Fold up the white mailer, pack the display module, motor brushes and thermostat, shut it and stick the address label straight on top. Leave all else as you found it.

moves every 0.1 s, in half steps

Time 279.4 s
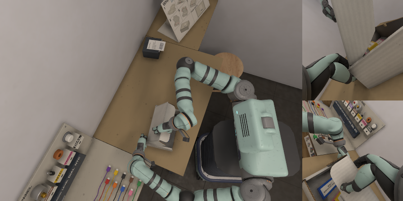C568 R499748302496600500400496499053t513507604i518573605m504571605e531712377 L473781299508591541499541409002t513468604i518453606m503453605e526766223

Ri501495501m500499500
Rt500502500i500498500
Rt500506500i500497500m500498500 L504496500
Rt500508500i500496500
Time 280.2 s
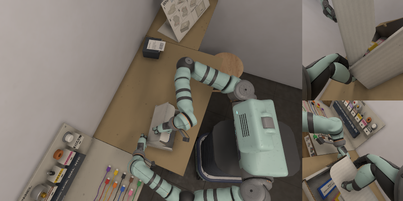C568 R499748302496600500400496499047t513511605i518572605m504570605e531712377 L473781300508591541499541409003t513468604i518453606m503453605e526766222

Rt500501500i500498500
R505506499t500499500i500499500m500500499
R510516499501500503500
R513522498501498505500t500499500i500499500m500501500e495524501
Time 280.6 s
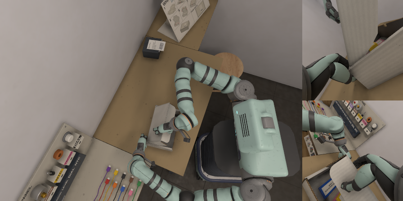C568 R500750302495600500400495499049t513509605i518572605m504570604e530713377 L473781299508591541499541409003t513468604i518453606m503453605e526766222

R514524499500498504500t499500500i500499500e495528501
R512524500500500504500
R509526501t498502500i500498500m500499500
R507524500t498506500i500495500m500498500
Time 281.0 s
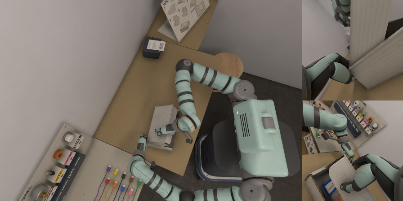C568 R502755302492600500400492499052t514507605i518573605m503571605e530717377 L473781299508591541499541409003t513468604i518453606m503453605e526766222

R504524500500500500500t499508499m500497500
R503520499 Lt500501500
R502510501t499508499
hold
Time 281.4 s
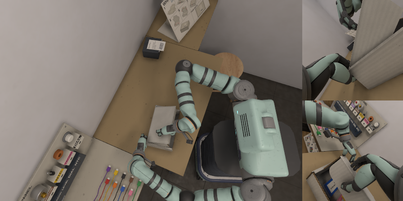C568 R503758302491600500400491499048t513509604i518570605m504569605e529719377 L473781299508591541499541409003t512469604i518453606m503453605e526766223

Rt499505500i500499500m500499500
Rt499503500
R504506500501500503500t499502500i500499500m500500501
R510516499500498512500t500501500i500499500m500500501
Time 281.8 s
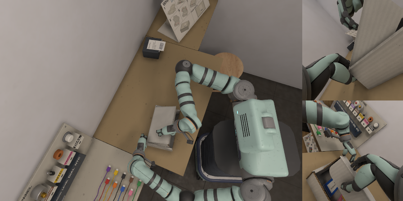C568 R503759302489599500401489499049t513508604i518570605m503570605e529719377 L473781300508591541499541409004t512469604i518453606m503453605e526766223

R513522498500498516500t500499500i500501500m500501500 Lt500499500
R515522498500500519500t500499500i500502500m500501500
R516522496501500514500t499499500i500503500m500502500 Lt501499500
R515520495m500501500
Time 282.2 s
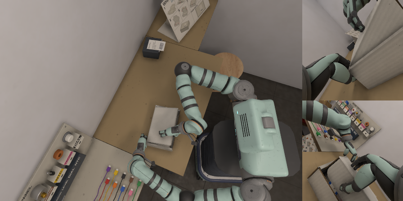C568 R506764301477597499403477498056t514505604i518573605m503573605e528721376 L473781300508591541499541409003t512468604i518453606m503453605e526766222

R515520495501500491500
R513516494499500474500t499502500
R510516495500500465500t499503500
R509520496501500463500t500502500m501497500
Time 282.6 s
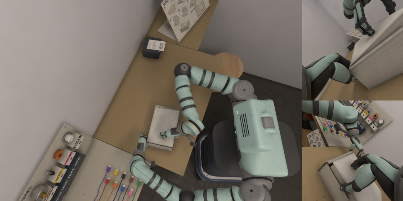C568 R508768300495600500400495499056t513506604i518574605m503575605e528722375 L473781300508591541499541409003t513468604i518453606m503453605e526766222

R507516497500498472500t500501500i500499500
R504506498499498486500m501496500
R503500499
Rm500497500
Rm500497500
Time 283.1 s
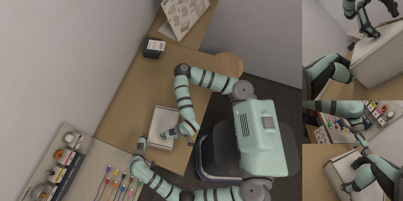C568 R509770300505600500400505498054t513506604i518573605m504573605e528724375 L473781300508591541499541409003t513468604i518453606m503453605e526766222

R502482513499502502500t500498500i500502500m500499500e505502515 L497494493t500506500i500495500m500495500
R501450538500502504500m500501500e519478535 L486490480t500511500i500489500m500489500
R501442564502504508500i500501500m500503500e531474561 L480482467497498501500t500513500i500487500m500488500
R499462586503506511500 L483468459495498501500m500491500
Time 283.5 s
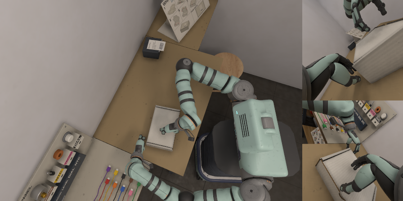C568 R509762307502600500400502499056t513505604i518575605m504572605e532720383 L470779295508591540499540408020t513476605i518444606m503444605e526764221

R498480599503506514500 L496452453489496503500m500495500
R498486604502508515500 L512432449482494506500
R500488600502508515500 L520420447479494508500
R498488599502508515500 L524416444477494507500
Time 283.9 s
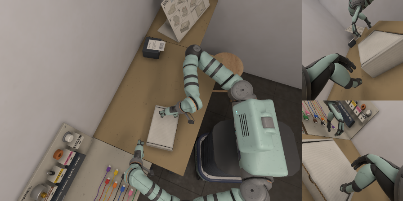C568 R507760327492600501400492504057t513505604i518574605m504574605e546720402 L470768286504595531501531405029t513481604i518439606m503439605e525755212

R498490576502506513500 L521436457481494505500
R501492538 L511468481
hold
L499500497
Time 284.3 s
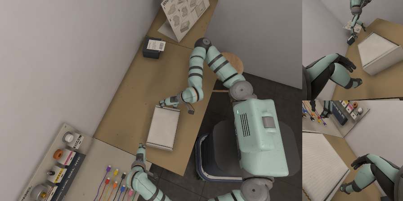C568 R507758340485599502401485507057t513505604i518574605m504574605e556720410 L473758279500598521504521402030t513482604i518439606m503439605e525749207

R500498496502500501500
hold
hold
hold
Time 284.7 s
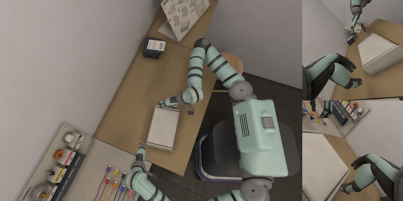C568 R507758340485599502401485507057t513505604i518574605m504574605e555720410 L473758278500598521504521402030t513482604i518439606m503439605e525749206

hold
hold
R501498498
R501496498
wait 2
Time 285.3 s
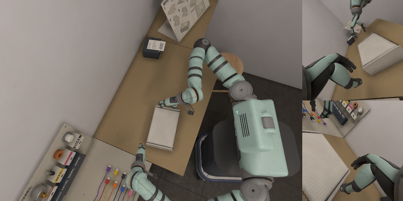C568 R506758340485599502401485507057t513505604i518574605m504574605e555720410 L473758278500598521504521402030t513482604i518439606m503439605e525749206

B499500499
B494496491
B485489476
B474482460
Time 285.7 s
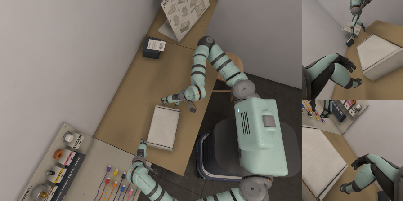C568 R510759344486599504402485510057t513505604i518574605m504574605e562720414 L475759284502598522501522402030t513482604i518439606m503439605e525749212

B465476447
B459473438
B456472434
B457472436
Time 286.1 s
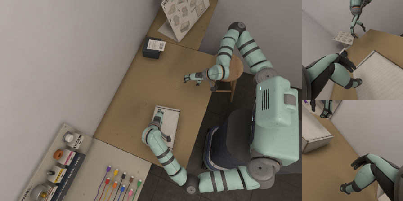C568 R546758379486599506406485530057t513505604i518574605m504574605e604720433 L499758327505598520480521404030t513482604i518439606m503439605e531749241

B462475443
B469480453
B479486468
B491493485
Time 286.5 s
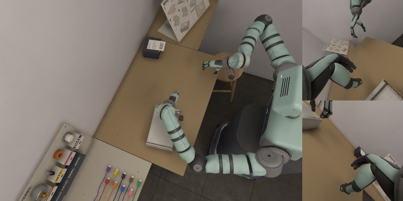C568 R571758396486599507410484541057t513505604i518574605m504574605e638720443 L518758350507598519469521407030t513482604i518439606m503439605e539749263

hold
hold
hold
hold
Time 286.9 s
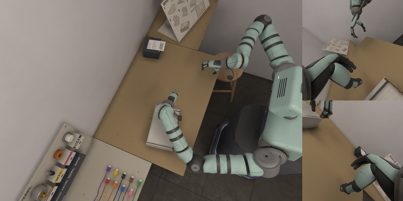C568 R569759395487599508410485541057t513505604i518574605m504574605e640720443 L516759349508598520469521407030t513482604i518439606m503439605e539749264

hold
hold
hold
hold
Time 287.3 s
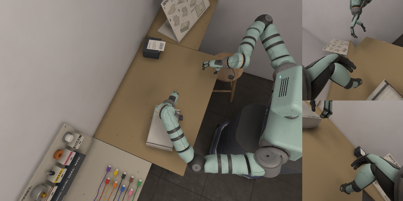C568 R569758395487599508410485541057t513505604i518574605m504574605e640720443 L516758350508598519469521407030t513482604i518439606m503439605e539749264

hold
R467496539501496505500t500502500i500497500m500498500 L481498465496496502500
R434494579504492512500t500506500i500494500m500493500 L460498434492492502500
R422494595505490515500i500494500m500490500 L451500422492490502500
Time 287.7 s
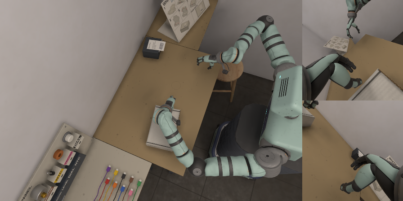C568 R560758406482598508410480538050t513508604i518571605m504570605e643723445 L511759340506598516472517405030t513482604i518439606m503439605e539748260

R421496597505488515500t500505500i500494500m500495500 L449500422492490502500
R421494597505490515500t500505500i500495500m500496500 L450500423491490504500
R421494597504490516500i500495500 L451498422491490504500
R422496595506490518500t499500500i500500501m500501500 L451498422490490501500
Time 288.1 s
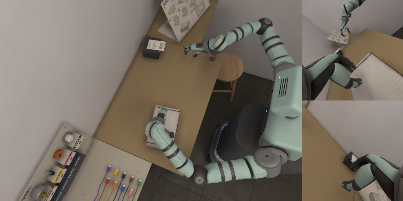C568 R543757424473596509409471531040t513512604i518565605m504565605e644729445 L501759325503599511479512403030t513482604i518439606m503439605e539745251

R421494597506490518500t500504500i500498500m500499500 L450500423490490501500
R419494596507490516500t500501500i500499500e457522490 L450500423491490504500
R419498589505490515500t500503500i500497500 L453500423491490504500
R419504565503492514500t500507499i500494499m500497500 L453500423491490504500
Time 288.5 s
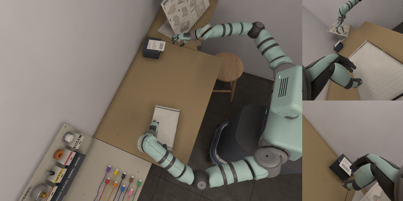C568 R523757447461592509411460522036t513515604i518563605m504564605e636733444 L488760306501600504487504401030t513482604i518439606m503439605e540741246

R424512541504494512500t500502500i500499500m499500500 L455500428491490504500
R454508519t500499500i500501500 L473498456
R485502505 L495496485497498501500
hold
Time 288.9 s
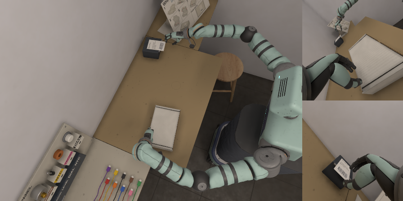C568 R514759450458590509412457519035t513516604i518563605m503564605e627737440 L483760298500600500490501400030t513482604i518439606m503439605e540739245

hold
hold
hold
hold
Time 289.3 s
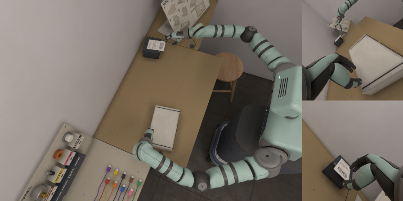C568 R514759450457590509412456519036t513515604i518563605m503564605e627737440 L483760298500600500491500400030t513482604i518439606m503439605e540739245

L502498501
R504496498
hold
hold
R503512499505500519500t500502500i500498500m501498500
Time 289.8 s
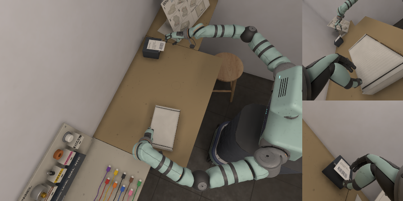C568 R514759450457590509412456519036t513515604i518563605m503564605e627737440 L483760298500600500491500400030t513482604i518439606m503439605e540739245

R501526498508500537500t500503500m501500500
R501532498509500543500t501508499i500495499m500498500
R502532497511500544500t500501500i500499500m500500501
R502532497510498546500t500504500i500497500m500498500
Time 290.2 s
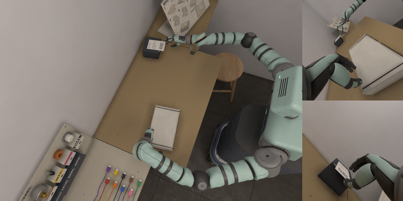C568 R513765450433573515429432515029t513520604i518560605m503563605e633754439 L483760298500600500491500400030t513482604i518439606m503439605e540739245

R500532500509500543500t500497500i500502500m500499500
R484524507505502526500t500498500i500502500
R466514510
R464504506501500503500
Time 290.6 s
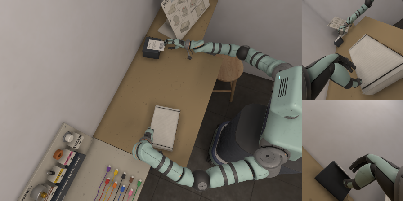C568 R508770452420558517444418513031t513518604i518561605m503562605e629770431 L483760299500600500491500400030t513482604i518439606m503439605e540739245

R471500506
R482496503
R492496502
R497496501
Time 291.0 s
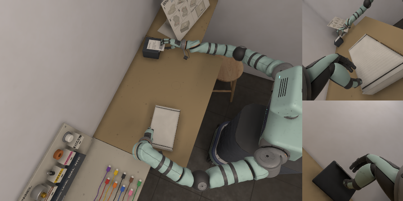C568 R503771452420557517444418512032t513518604i518562605m503562605e624768429 L483760298500600500491500400030t513482604i518439606m503439605e540739245

hold
hold
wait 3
R505494499
hold
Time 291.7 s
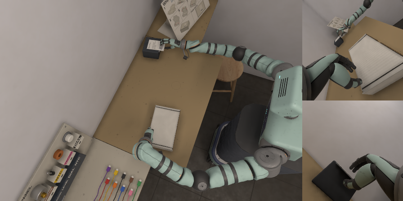C568 R503770453420557517444418512032t513518604i518562605m503562605e624768429 L483760298500600500491500400030t513482604i518439606m503439605e540739245

hold
hold
Rt500504500i500496500m500495500
hold
Ri500496500
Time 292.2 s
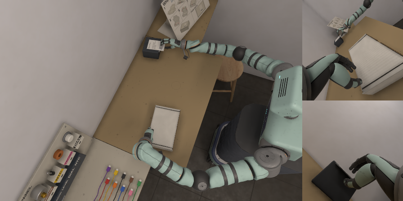C568 R503770453420557517444418512025t513521604i518559605m503558605e624768429 L483760298500600500491500400030t513482604i518439606m503439605e540739245

Rt500503500i500496500m500495500
Rt500503500i500496500m500495500
Ri500496500
Rt500503500i500496500m500495500
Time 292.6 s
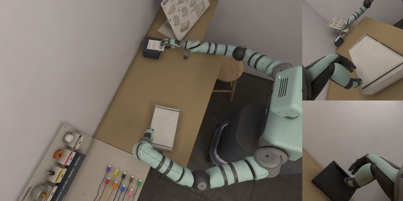C568 R503770453420557517444418512018t513523604i518554605m503553605e624768429 L483760298500600500491500400030t513482604i518439606m503439605e540739245

Rt500503500i500496500m500495500
Rt500503500i500496500m500495500
Rt500503500i500496500m500495500
Rt499503500i500496500m500495500
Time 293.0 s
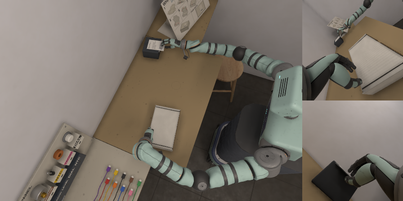C568 R503770453420557517444418512009t513527604i518550605m503547605e624768429 L483760298500600500491500400030t513482604i518439606m503439605e540739245

Rt499504500i500496500m500495500
Ri500495500m500495500
Rt500504500i500495500
Rt500505500i500495500m500500499
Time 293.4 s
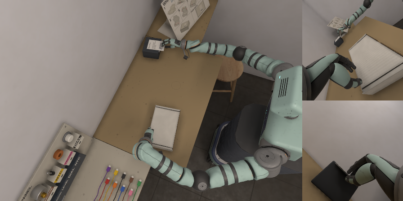C568 R503770453420557517444418512004t512528605i518545605m503544606e624768429 L483760298500600500491500400030t513482604i518439606m503439605e540739245

Rt500503499i500499499m500498498
Rt501508498i500497498m500496498
Rt501508497i500496497m500495498
R502492501t501509497i500496498
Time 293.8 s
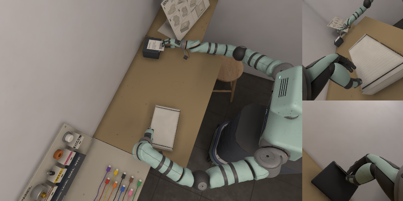C568 R503770452420557517444418512001t512530604i518543604m503544605e624768429 L483760298500600500491500400030t513482604i518439606m503439605e540739245

R502482501
R503466499i499496499m501494498
R507450497t501507498i499495498
R518434494t501507498i499494498
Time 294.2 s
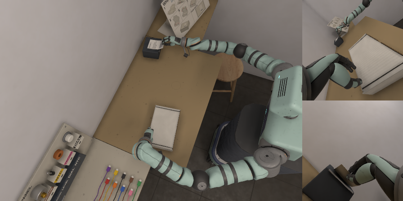C568 R504762452420557518444418512000t513533604i517542604m504541605e624764432 L482761299500600500491500400030t513482604i518439606m503439605e540739245

R532420494t501508497
R549422488t501510496i500493497
R571436482m500496498
R568458485
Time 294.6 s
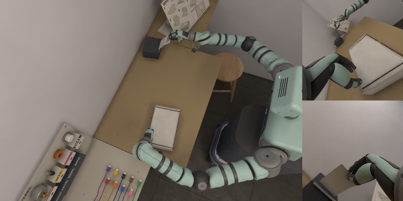C568 R516748450420557518444418512000t513533603i518541604m504541605e634758439 L483760298500600500491500400030t513482604i518439606m503439605e540739245

R536480491
hold
hold
hold
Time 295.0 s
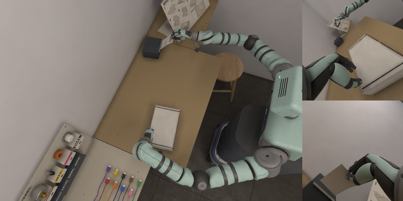C568 R518747449420557517444418512000t513533603i518541604m503541605e638757441 L483761298500600500491500400030t513482604i518439606m503439605e540739245

hold
Re497494501
Re500474507
Re502454513
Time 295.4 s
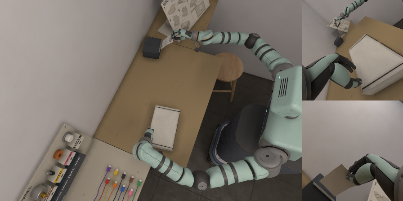C568 R518747449420557517444418512000t513533603i518541604m503541605e639755441 L483760298500600500491500400030t513482604i518439606m503439605e540739245

Re502448513
Re501446510
Re498446508
Re497448505
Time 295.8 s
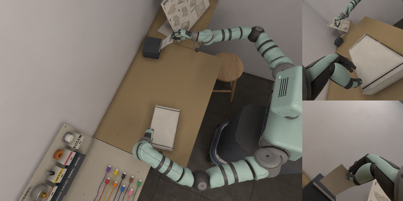C568 R518747449420557518444418512000t513533603i518541604m503541605e640743444 L483760298500600500491500400030t513482604i518439606m503439605e540739245

Re492448502
Re491446499
Rt500510497e488446497
Re487448494
